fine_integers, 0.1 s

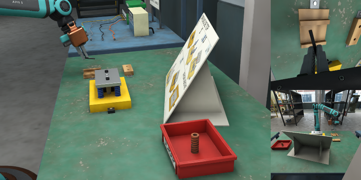R 580 40 89, 27 -28 -92, 94 -10 31, 5. Camera 99 -1221 465, 46 80 -38, 85 -52 -6
58050,4033,8908,20778,17883,386,549

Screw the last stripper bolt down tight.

58909,4926,5251,21653,15833,2427,22
